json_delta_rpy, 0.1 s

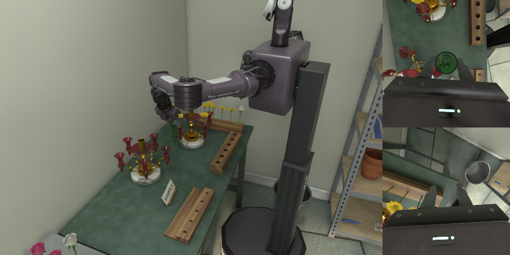R 373 -446 191, 0 0 -100, -78 -62 0, 44. L 445 261 314, 1 -42 -91, -100 -3 1, 49. Base. Camera -299 1187 984, 49 -71 -51, -83 -56 -3

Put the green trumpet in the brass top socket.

{"left": {"position": {"x": 17.5, "y": 13.3, "z": 9.4}, "rotation": {"roll": 0.0, "pitch": -0.4, "yaw": 4.1}, "grip": 0.39}}
